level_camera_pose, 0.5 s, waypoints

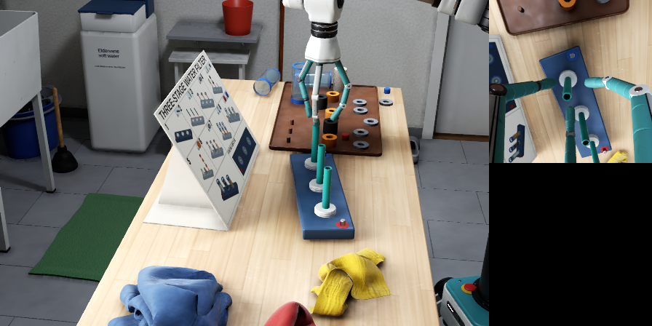R 183 667 1543, 1 100 0, 66 -1 -75, 50, tips 0 -32 199, 27 16 200, -27 16 200. Base. Camera 1642, 0 46 89, 100 0 0
R546667636501600500566499425050t500500500i500500500m500500500 B500500500

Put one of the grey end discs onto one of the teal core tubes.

R567676661501600500599499487053t500499500i501501500m499500500 B500501500
